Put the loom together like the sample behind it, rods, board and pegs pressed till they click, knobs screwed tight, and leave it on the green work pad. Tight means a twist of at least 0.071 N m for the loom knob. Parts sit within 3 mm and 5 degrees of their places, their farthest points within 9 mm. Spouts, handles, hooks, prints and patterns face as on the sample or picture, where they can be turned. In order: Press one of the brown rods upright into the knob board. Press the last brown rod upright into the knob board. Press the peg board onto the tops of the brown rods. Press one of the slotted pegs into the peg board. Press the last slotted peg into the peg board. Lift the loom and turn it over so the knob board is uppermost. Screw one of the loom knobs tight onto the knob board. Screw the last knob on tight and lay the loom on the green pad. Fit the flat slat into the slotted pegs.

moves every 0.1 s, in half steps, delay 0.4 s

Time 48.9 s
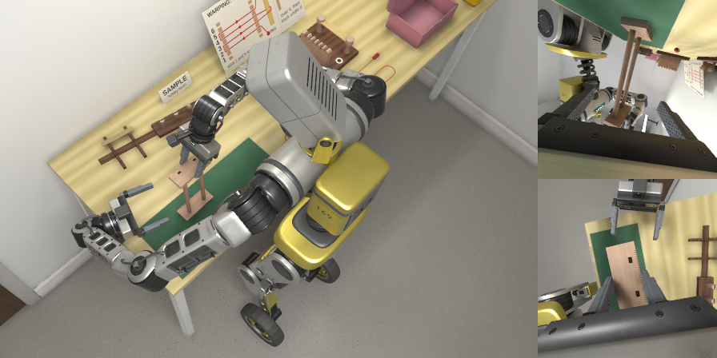C563 R466832424477594475426500568046e517806493 L444859412589500546454500589110e446825350

R521498511500444500500e504506505
R521500511499444498500e504504505
R521500511500442500500e502496506
R523502510500442500500e502478512
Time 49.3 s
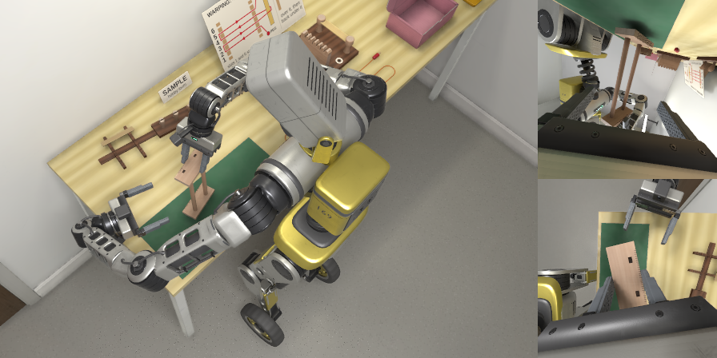C563 R468828425485594470410500544046e518804495 L444859412589500546454500589110e446824350

R524502512500444500500e502478512
R522502513500446500500e501478508
R517510511500450500500e500478506
R512514508500458500500e498486501
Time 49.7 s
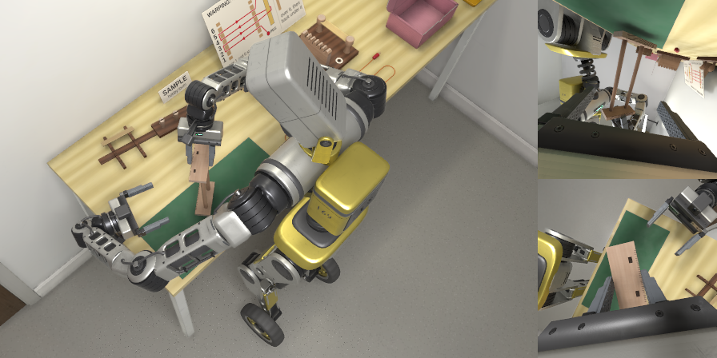C563 R473828428499594466400500503046e518805495 L444859412589500546454500589110e446825350

R506516504500474500500
R503514501
R501510502
hold
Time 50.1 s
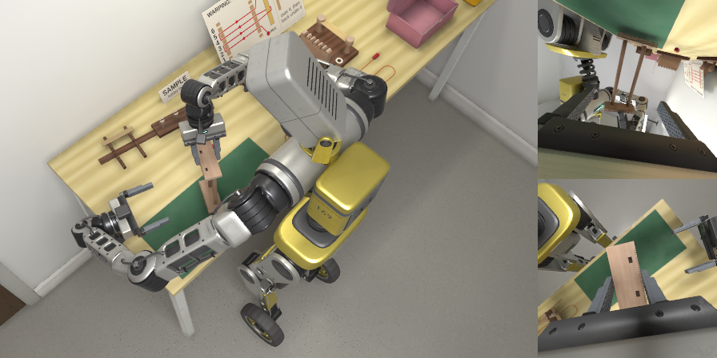C563 R478829430512594468407500464046e518799497 L444859412589500546454500589110e446825350

R500502500
hold
L503500501
L514500508
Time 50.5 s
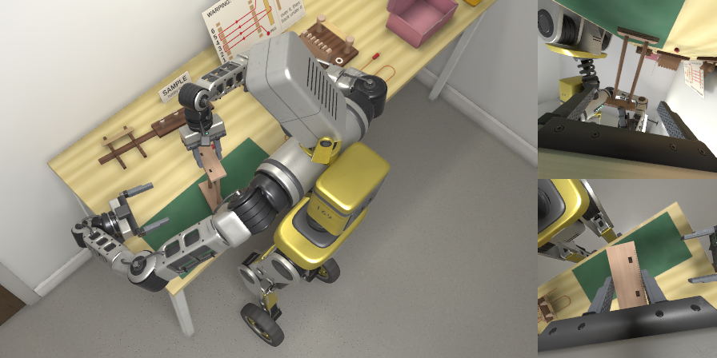C563 R479832431516594470412500453046e518800497 L444859412589500546454500589110e446825350

L527500515
L540500521
L550500526
L561500532
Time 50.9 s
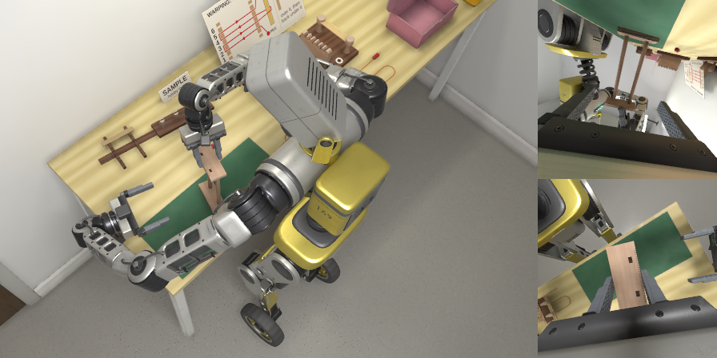C563 R479832431516594470412500453046e518800497 L444859413589500546454500589110e446825350

L570500538
L577502539
L578502541
L572500539
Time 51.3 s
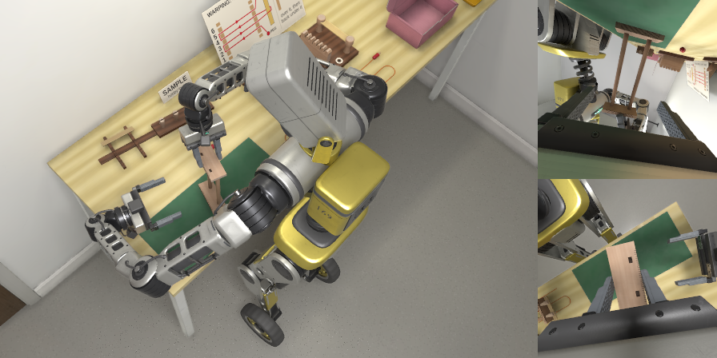C563 R479832431516594470412500453046e518800497 L454859418589500546454500589110e448824347

L564500534
L553500527
L543500522
L532500516500498500500
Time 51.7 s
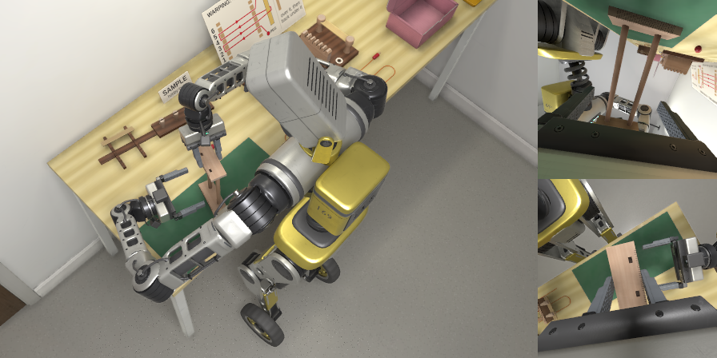C563 R479832431516594470412500453046e518800497 L470859427589500546454500589110e450826344

L521500511
L511500507
hold
hold
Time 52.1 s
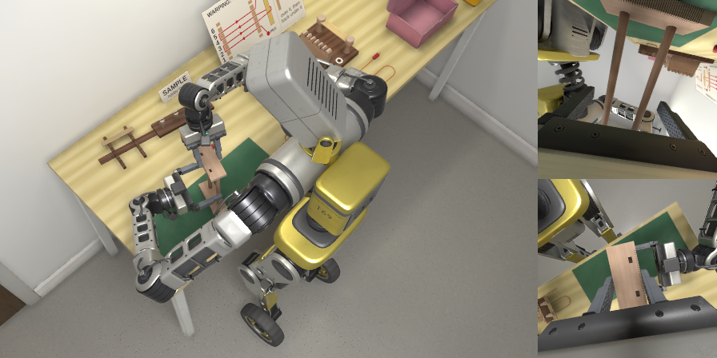C563 R479832431516594470412500453046e518800497 L481859432589500546454500589110e451828345

L499500498500500500460
L499500498500500500460
L500500500500500500469
hold
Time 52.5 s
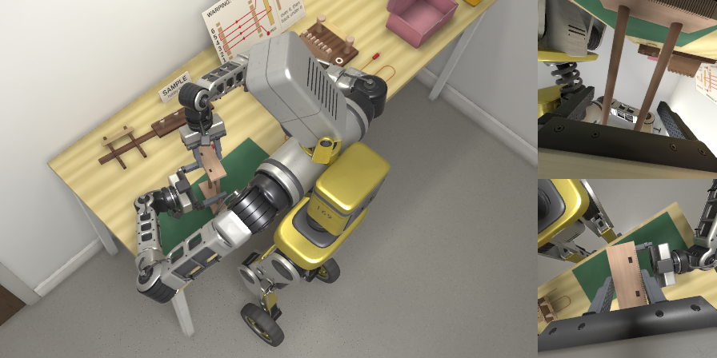C563 R479832431516594470412500453046e518800497 L483859433588500547453500588110e452828345

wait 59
R500500500500500500500
hold
hold
hold
hold
R500500500500500500526
hold
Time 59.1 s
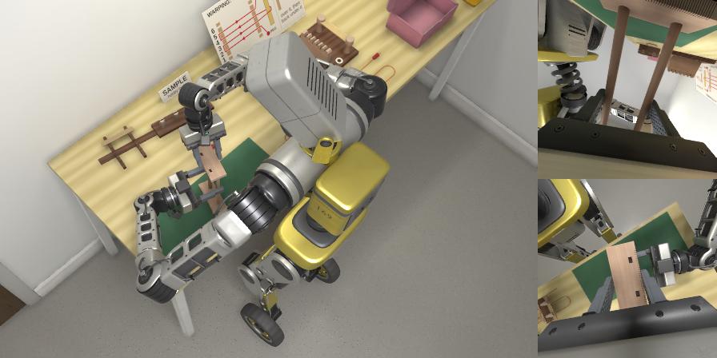C563 R479832431516594470411500453046e518800497 L483859433588500547453500588072e452828345

hold
hold
R500490500
R500472500
R492460512503508501500e499452509
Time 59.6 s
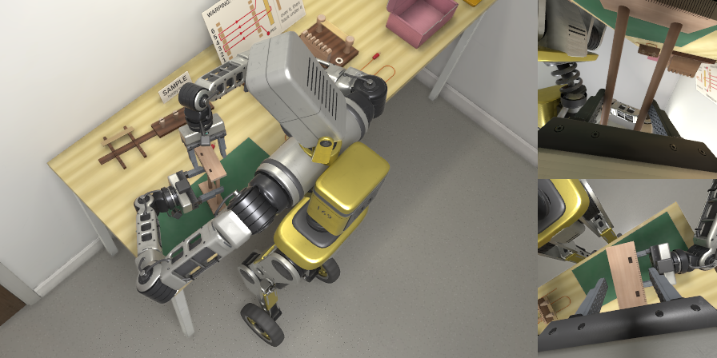C563 R479832431516594470412500453072e518800497 L483859433588500547453500588072e452828345

R479458534506522500500e504444516
R461462562509538501500
R446472584511556502500
R436488601511568502464
R431508607510572505500
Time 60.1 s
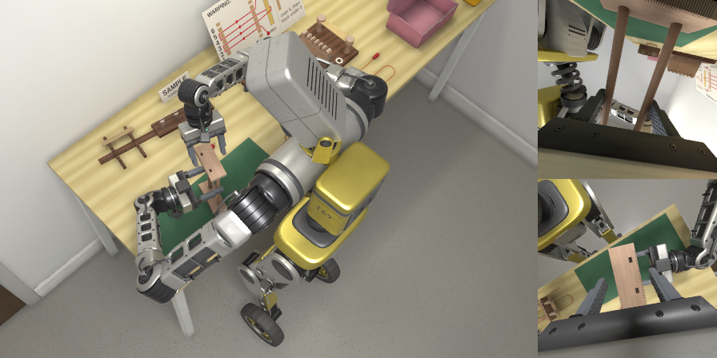C563 R478827432515594470411500455072e518795498 L483859433588500547453500588072e452828345

R433532605507574506500
R436554597505574507500
R441574588501574508500
R447588580497574510500
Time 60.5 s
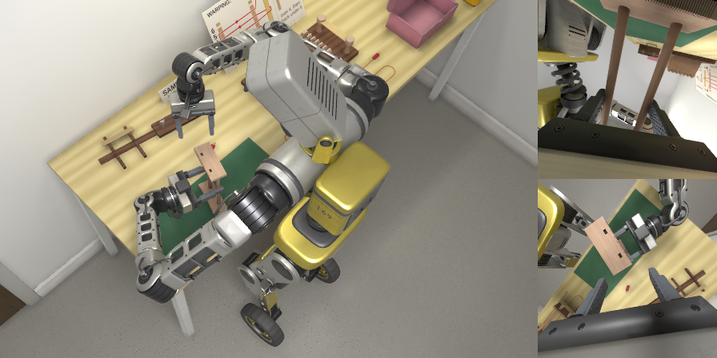C563 R467821448504596474400502492068e522788503 L483859433588500547453500588072e452828345

R451596574495574510500
R455600568493572511500
R458598563490570512500
R461594560488566513500
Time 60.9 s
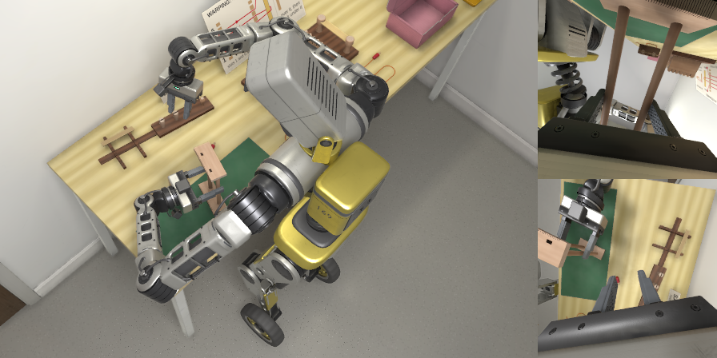C563 R453832469486597480411497545036e526791509 L483859433588500547453500588072e452828345

R466586551488558513500
R471574541489544511500
R480558527492528507500
R491542510498514505500
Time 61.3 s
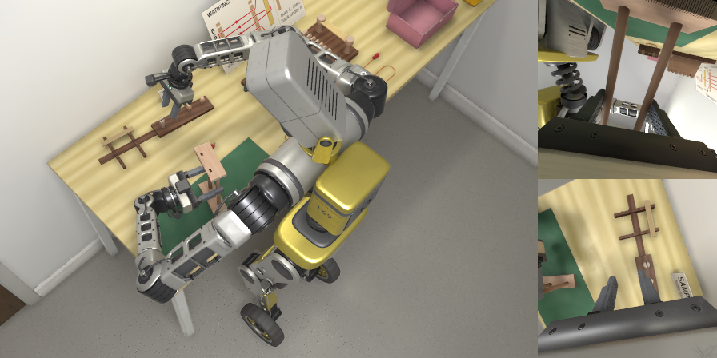C563 R444852485470594486447495585036e530802511 L483859433588500547453500588072e452828345

R498528501
R499514498500500500500
R499506498
hold
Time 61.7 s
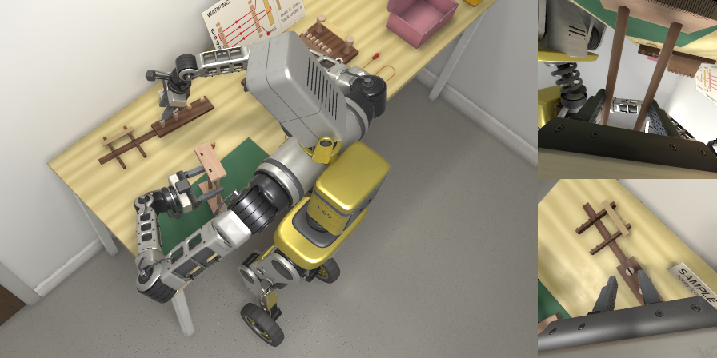C563 R437868494460591491479500598036e531811509 L483859433588500547453500588072e452828345

hold
hold
hold
hold
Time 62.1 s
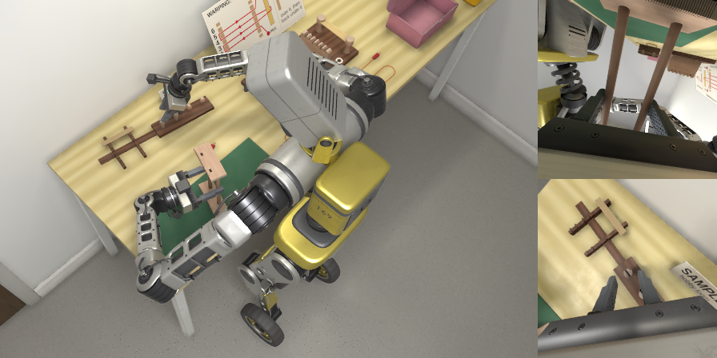C563 R437872494459591492481500598036e531813508 L483859433588500547453500588072e452828345

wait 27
R491516499
R484532497
R483544496
R489546498
R496542500
R500530500
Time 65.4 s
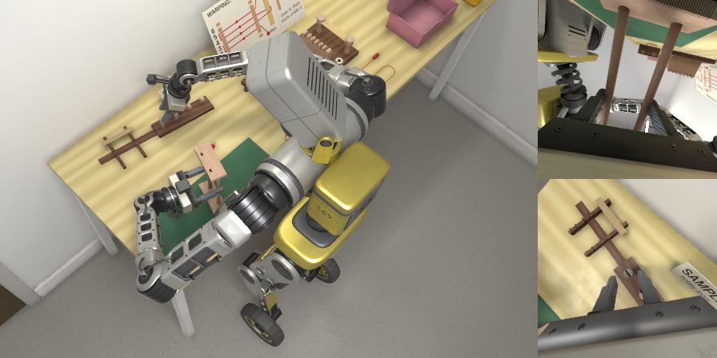C563 R436873494459591492481500598036e530813507 L483859433588500547453500588072e452828345

R500516500
hold
R500500500
R501498502501500502472
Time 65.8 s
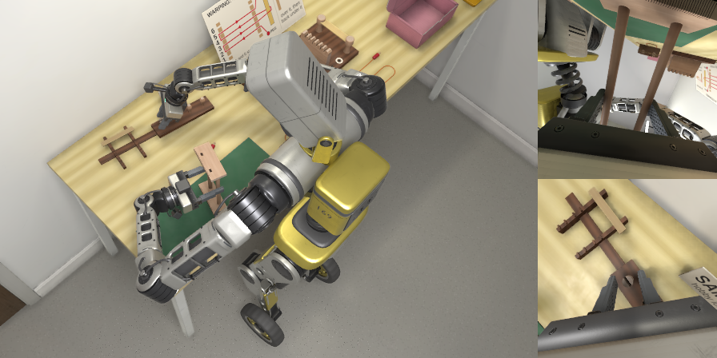C563 R434883494459591492480500598036e527817501 L483859433588500547453500588072e452828345

hold
R500500500500500500500
hold
hold
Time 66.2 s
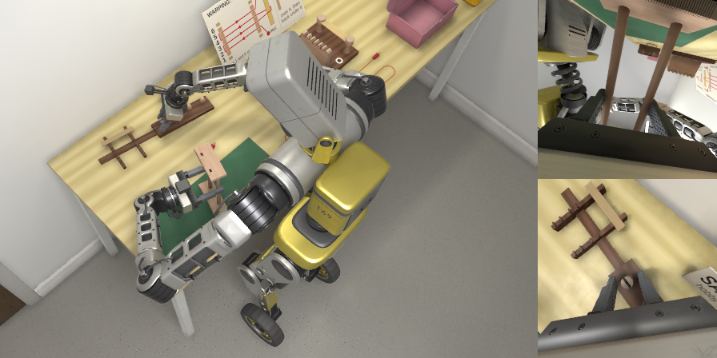C563 R434885494459591492480500598036e527818500 L483859433588500547453500588072e452828345

hold
hold
hold
hold
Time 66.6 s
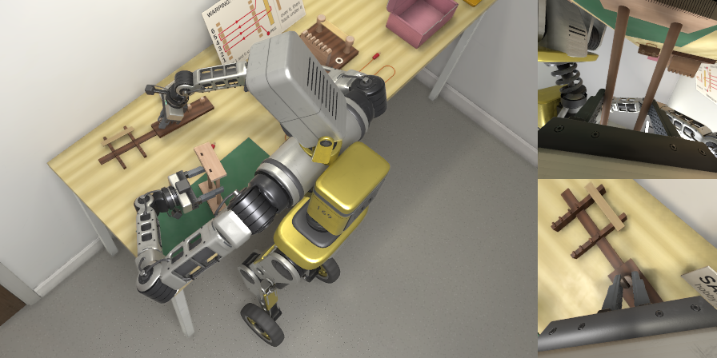C563 R434884494458591492480500598017e527818500 L483859433588500547453500588072e452828345

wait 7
R500482500
R500460500
R503438497500492500500
R507426491500482500500
R518414474500468500500
R529406457499458498500
R538398447499452498500
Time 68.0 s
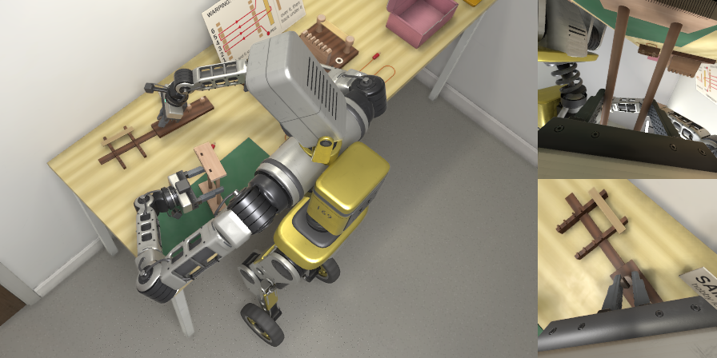C563 R434880494458591492480500598017e527816502 L483859433588500547453500588072e452828345

R540396442499450498500
R541398440498448501500
R543400439498448501500
R548402435499450498500
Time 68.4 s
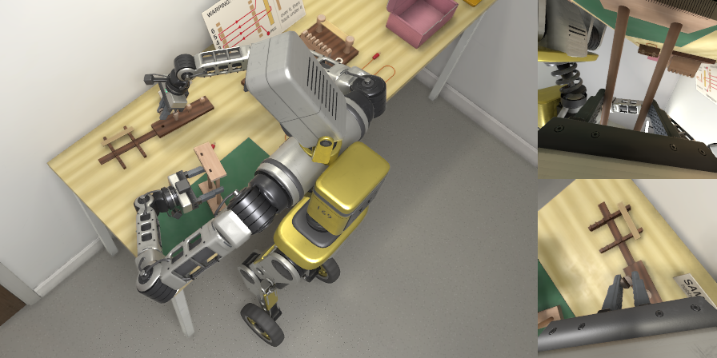C563 R438863488461591484460500592017e530809509 L483859433588500547453500588072e452828345

R553406431499450498500
R557416423499448498500
R561426417500448500500
R567446411500448500500
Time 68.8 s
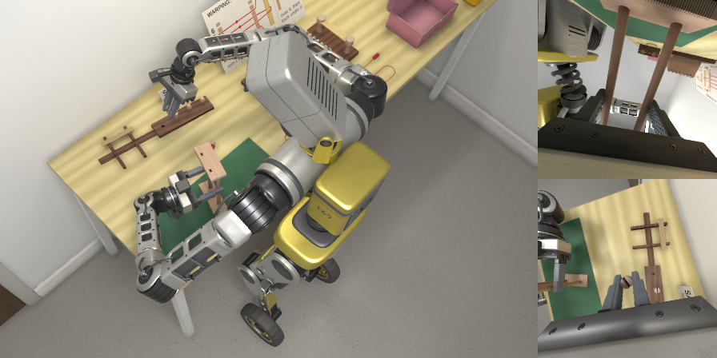C563 R447841476469590470429499571017e532800513 L483859433588500547453500588072e452828345

R574468406499450498500
R572488407499452498500
R565500411499456498500
R553508425499466498500
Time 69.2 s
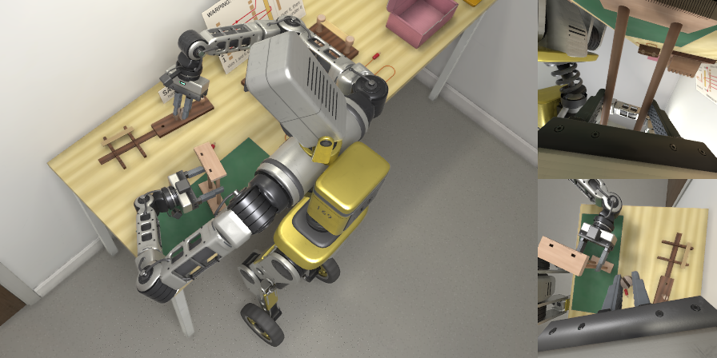C563 R459822460483591462408499540017e530792513 L483859433588500547453500588072e452828345

R539510438500476500500
R521510454498488501500
R508512469
R500510483
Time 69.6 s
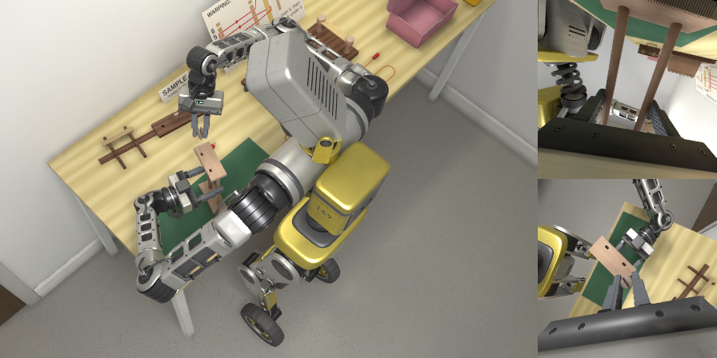C563 R474818441497591458400500506017e526792509 L483859433588500547453500588072e452828345

R499504492500500500500
hold
hold
hold
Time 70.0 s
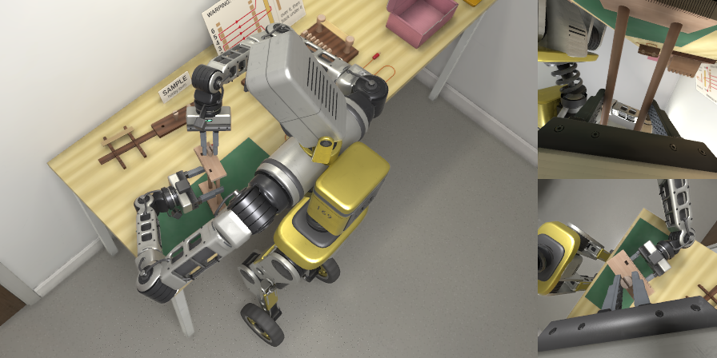C563 R479821430502591458400500495017e523793505 L483859433588500547453500588072e452828345

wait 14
R503502484
R503506469499498498500
R502508465
R500508472
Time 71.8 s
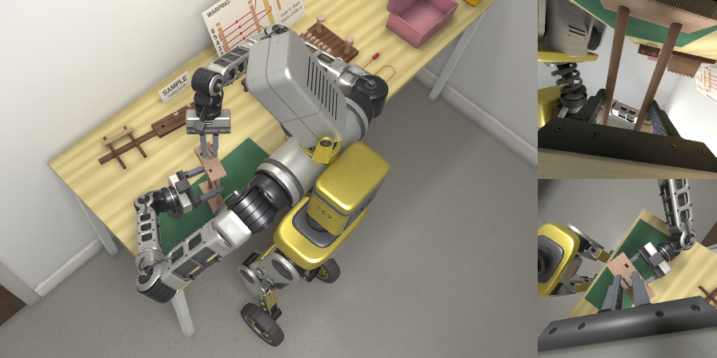C563 R479821429502591458400500495017e523793505 L483859433588500547453500588072e452828345

R501510485
R502510495
R502508499
R500504500
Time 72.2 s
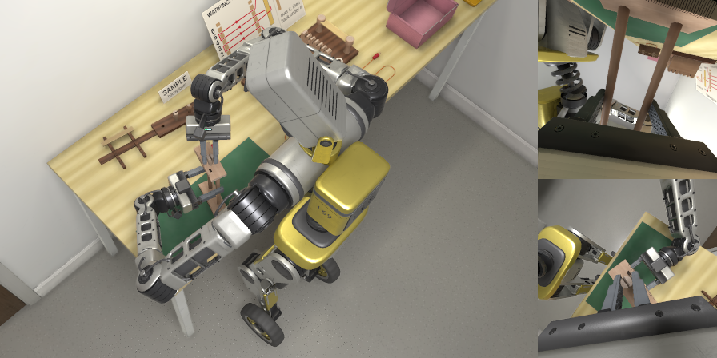C563 R479822424503591458400501494017e520793502 L483859433588500547453500588072e452828345

hold
hold
R500500500
hold
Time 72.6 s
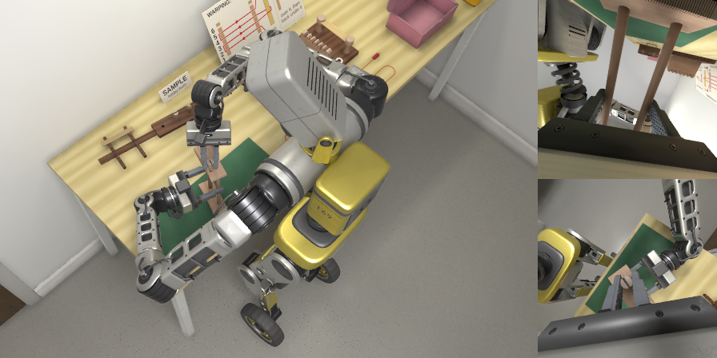C563 R480824422503590457400501494017e520794501 L483859433588500547453500588072e452828345

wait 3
R500504500
R498506501
R498508501
R500508500
R500510500
R500514500
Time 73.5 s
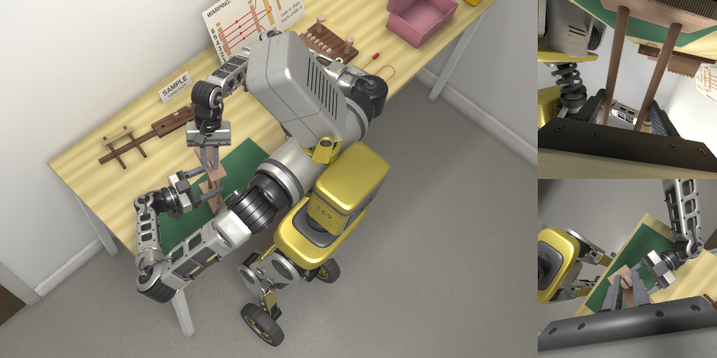C563 R480825422503590457400501494017e520795501 L483859433588500547453500588073e452828345

R500516500502500499500
R500518500
R500522500
R500520500503500501500
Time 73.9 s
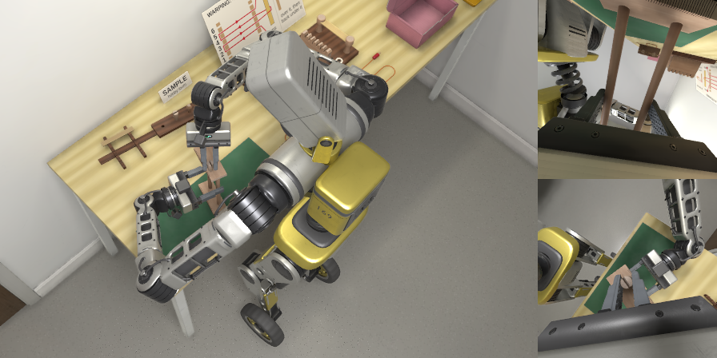C563 R479826422503590457400501494017e520795501 L483859433588500547453500588072e452828345

hold
hold
hold
hold
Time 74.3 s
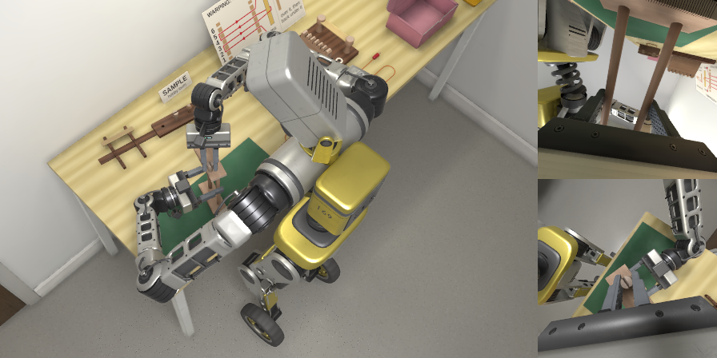C563 R479827422503590457400500494017e520796501 L483859433588500547453500588072e452828345

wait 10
R500510500
R500502500501500497517
R499500498499500498500
hold
hold
R501498502
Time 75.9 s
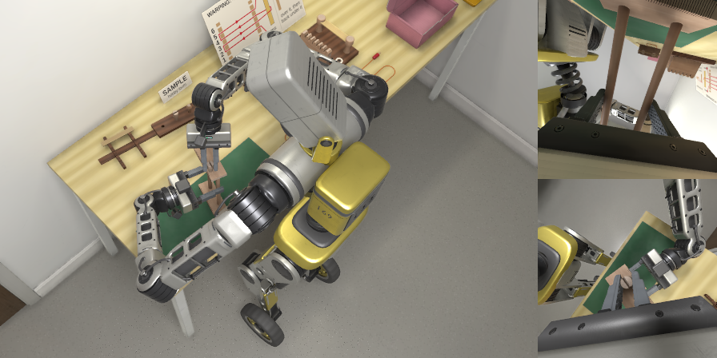C563 R479827422503591458400500494017e520796501 L483859433588500547453500588072e452828345

R500484511
R497470525502502499500
R490468547506514498500
R482478567509530496503
R470500586512550493500
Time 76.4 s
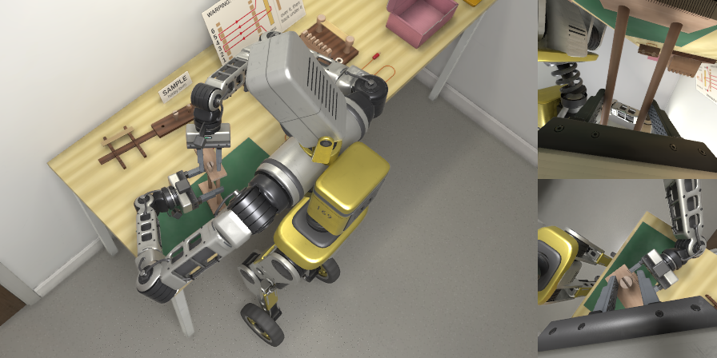C563 R479827422503590458400501494034e520796501 L483859433588500547453500588072e452828345

R458522604516564492500
R452538612517572494500
R451546613516576496500
R452556610513578500500e532518528
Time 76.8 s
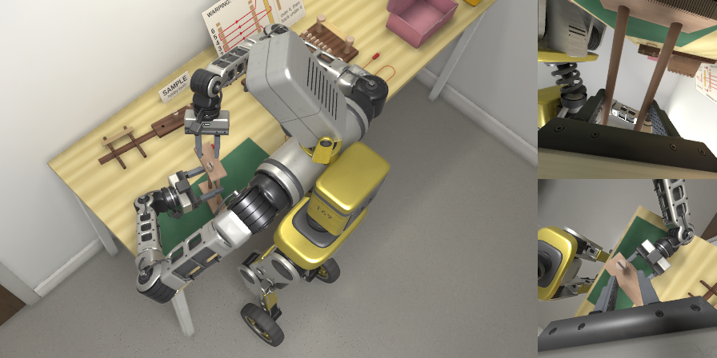C563 R477821431500592461400502505035e523791505 L483859433588500547453500588072e452828345

R454564605510578503500
R456572600506578504500
R458578597505578507500
R461584594504578511500
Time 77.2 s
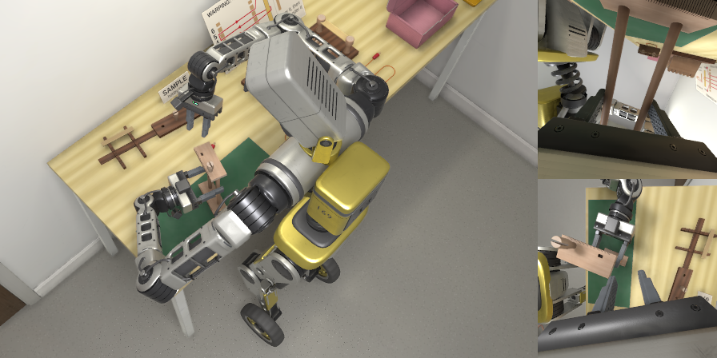C563 R468828454488596475416504554037e530790512 L483859433588500547453500588072e452828345

R463584589501576515500
R465582582498572518500
R466578575498566518500
R472568562497552516500
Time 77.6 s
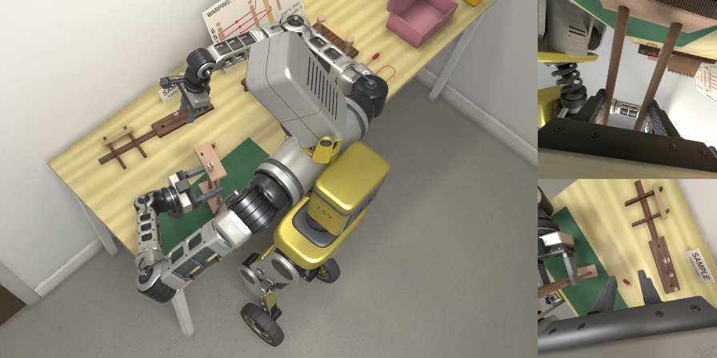C563 R458843476475596490459499591037e535796516 L483859433588500547453500588072e452828345

R479556546497538514500
R488544526499522509500
R495534508
R497520499500502500500
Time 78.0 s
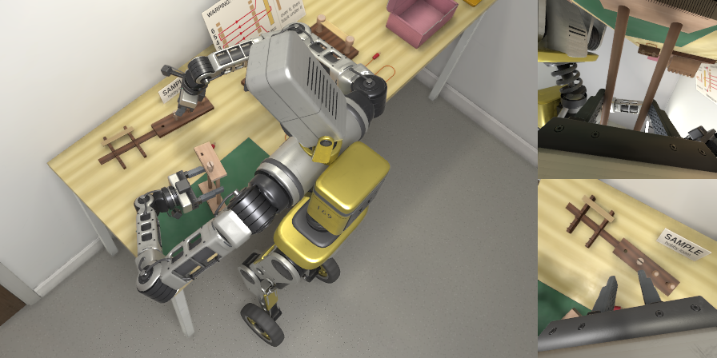C563 R450861495464593507512497599037e538805516 L483859433588500547453500588072e452828345

R499510498
hold
hold
hold
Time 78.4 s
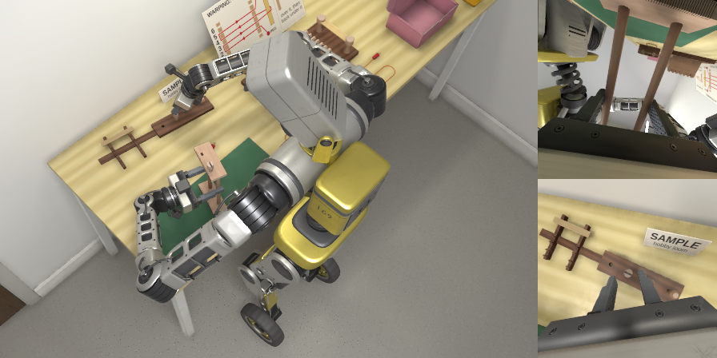C563 R447871501460591513530500595037e538811515 L483859433588500547453500588072e452828345

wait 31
R493516503
R485532506
R487546505
R493548503
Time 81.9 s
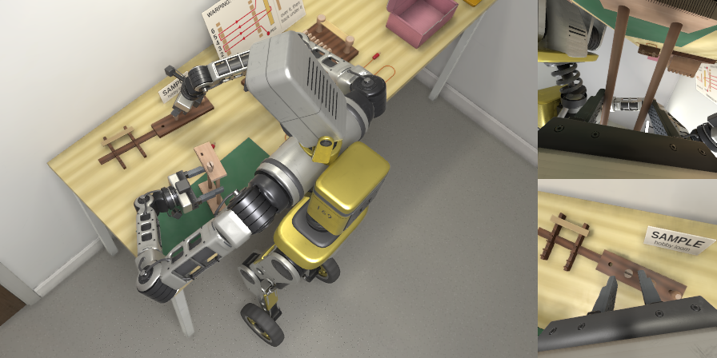C563 R447872501460591513530500595037e538811514 L483859433588500547453500588072e452828345

R496540501
R497528499
R500516500
hold
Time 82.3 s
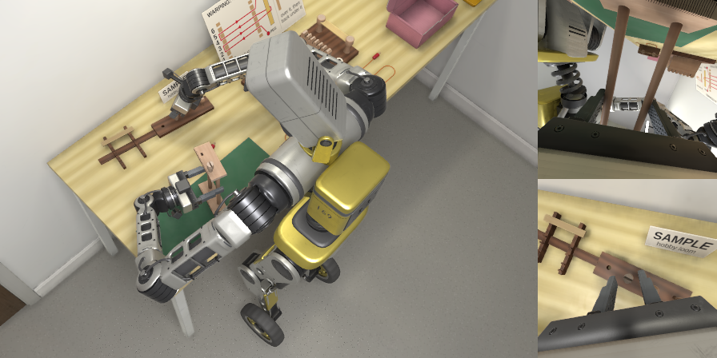C563 R445878502460591513530500595037e536814512 L483859433588500547453500588072e452828345

hold
R500500500500500500471
hold
hold
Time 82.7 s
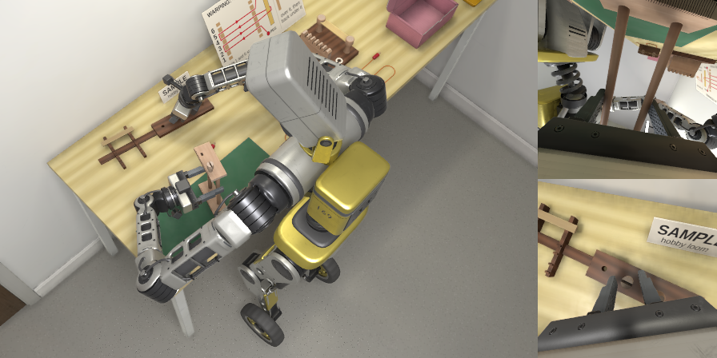C563 R445884502460591513530500595037e535817509 L483859433588500547453500588072e452828345

hold
hold
hold
hold
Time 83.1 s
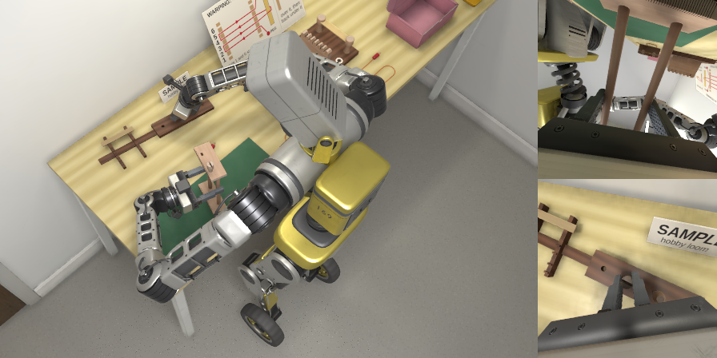C563 R445885502460591513530500595017e535817509 L483859433588500547453500588072e452828345

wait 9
R500482500
R502460499500498500500
R502440495500490500500
R506432487500478500500
R518426463500464500500
R532422439500452500500
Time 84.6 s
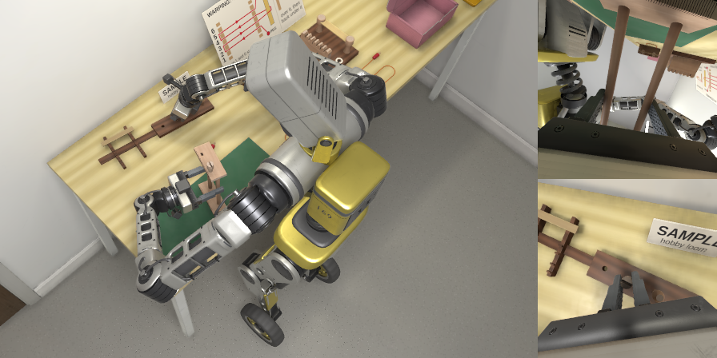C563 R445882502460591513530500595017e535817510 L483859433588500547453500588072e452828345

R541420422500446500500
R544420419500442500500
R547422416500442500500
R549422413499442498500
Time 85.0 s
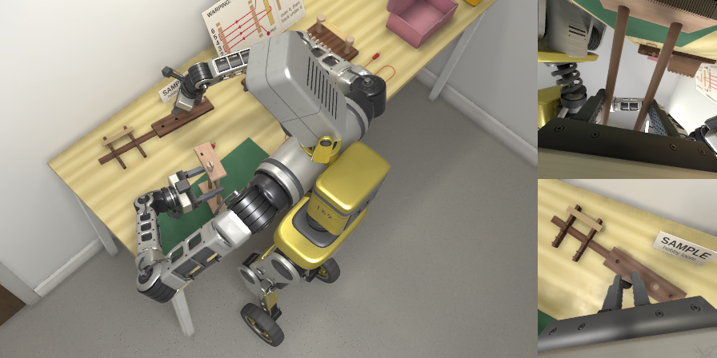C563 R447867496458590505511500599017e538810515 L483859433588500547453500588072e452828345

R549424413499440498500
R549424415500440500500
R551424414500442500500
R551424414500442500500
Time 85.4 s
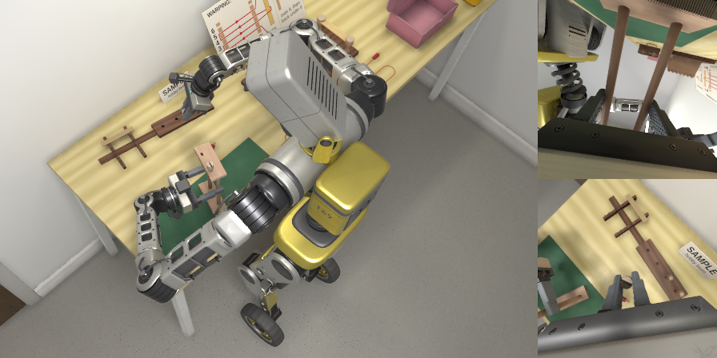C563 R457850479459590488469499595017e543803520 L483859433588500547453500588072e452828345

R546428418499444498500
R540436425499450498500
R533450434500462500500
R523466447500472500500
